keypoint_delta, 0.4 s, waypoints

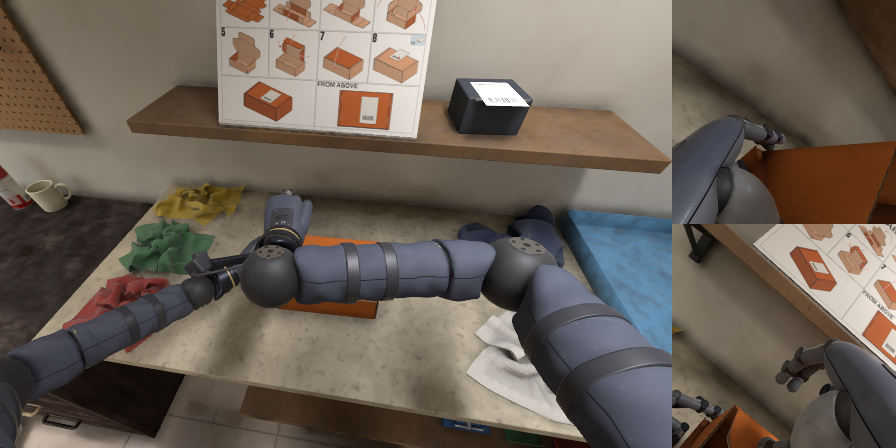R -95 399 393, 1 85 53, -4 -53 85, 53, tips 14 13 124, 23 81 125, 6 81 126, -10 40 66, -21 39 59. L -111 550 454, 100 9 4, 4 3 -100, 96, tips 14 12 123, 23 -104 125, 6 -106 125, -10 -40 66, -21 -39 60. Base. Head 8 45. Camera 1465, 0 71 71, 100 0 0

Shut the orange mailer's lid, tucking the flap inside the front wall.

R499536493501503497500499504t500497500i500500500m500500500r500500501l501500500 L500501500500499500499499500t501500500i500498500m500500500r500500500l501500500 B500500500
